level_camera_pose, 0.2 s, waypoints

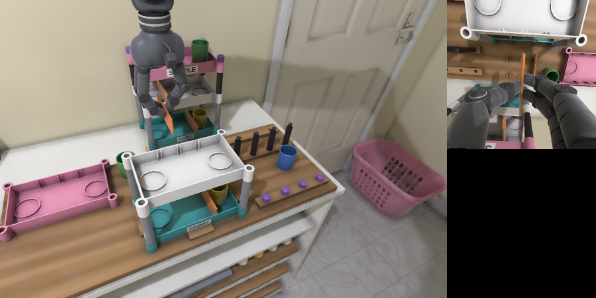R -121 349 547, 0 100 0, -90 0 -44, 0, tips 0 -10 176, 15 10 178, -15 10 177. Base. Camera 577, 4 66 75, 100 -6 0
R470587387500600500410500456000t500500500i500500500m500500500 B500500500

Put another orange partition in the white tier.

R470581383501600500410501456000t500525486i500479489m500480490
